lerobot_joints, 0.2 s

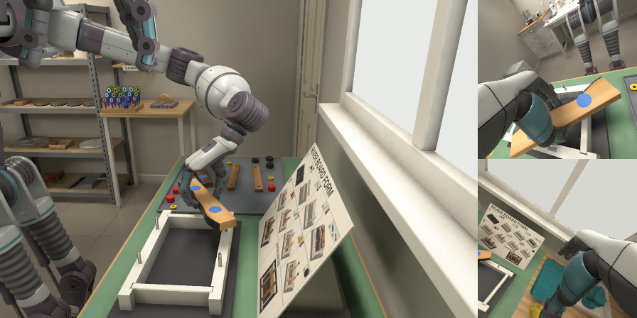R joints 74 94 -43 125 -96 76 -146, 498 -461 533, 0 0 -100, 100 0 0, 119, tips 21 -14 152, 30 130 154, 6 130 155. L joints 79 19 -89 81 110 -82 -93, 565 -77 142, 0 -1 -100, 87 50 -1, 43, tips 22 -26 153, 33 -88 155, 9 -89 154. Torso joints 560. Base. Camera 699 -873 561, -5 93 -36, 100 5 -1
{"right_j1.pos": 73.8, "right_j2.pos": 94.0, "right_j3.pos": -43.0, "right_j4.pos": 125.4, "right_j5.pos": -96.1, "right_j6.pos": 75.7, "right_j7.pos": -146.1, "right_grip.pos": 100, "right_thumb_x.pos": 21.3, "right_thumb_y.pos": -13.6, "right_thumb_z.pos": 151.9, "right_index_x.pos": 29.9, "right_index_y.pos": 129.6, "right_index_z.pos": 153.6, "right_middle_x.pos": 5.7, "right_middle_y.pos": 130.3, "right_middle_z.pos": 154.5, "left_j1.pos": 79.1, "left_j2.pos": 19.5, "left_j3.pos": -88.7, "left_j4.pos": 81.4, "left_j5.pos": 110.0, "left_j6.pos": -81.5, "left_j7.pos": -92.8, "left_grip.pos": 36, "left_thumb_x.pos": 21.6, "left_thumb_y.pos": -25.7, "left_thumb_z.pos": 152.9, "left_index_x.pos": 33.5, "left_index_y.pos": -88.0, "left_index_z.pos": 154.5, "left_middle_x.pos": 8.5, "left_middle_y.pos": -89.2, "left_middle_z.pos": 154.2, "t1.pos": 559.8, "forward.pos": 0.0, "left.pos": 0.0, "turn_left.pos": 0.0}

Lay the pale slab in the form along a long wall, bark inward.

{"right_j1.pos": 73.7, "right_j2.pos": 94.0, "right_j3.pos": -43.2, "right_j4.pos": 125.4, "right_j5.pos": -96.1, "right_j6.pos": 75.5, "right_j7.pos": -146.1, "right_grip.pos": 100, "right_thumb_x.pos": 21.2, "right_thumb_y.pos": -13.5, "right_thumb_z.pos": 151.9, "right_index_x.pos": 30.0, "right_index_y.pos": 129.5, "right_index_z.pos": 153.6, "right_middle_x.pos": 5.7, "right_middle_y.pos": 130.2, "right_middle_z.pos": 154.5, "left_j1.pos": 79.4, "left_j2.pos": 13.7, "left_j3.pos": -89.8, "left_j4.pos": 76.9, "left_j5.pos": 110.0, "left_j6.pos": -86.0, "left_j7.pos": -99.4, "left_grip.pos": 23, "left_thumb_x.pos": 23.4, "left_thumb_y.pos": -47.6, "left_thumb_z.pos": 147.7, "left_index_x.pos": 32.4, "left_index_y.pos": -76.4, "left_index_z.pos": 152.2, "left_middle_x.pos": 8.1, "left_middle_y.pos": -77.8, "left_middle_z.pos": 150.9, "t1.pos": 560.2, "forward.pos": -0.1, "left.pos": 0.1, "turn_left.pos": 0.0}
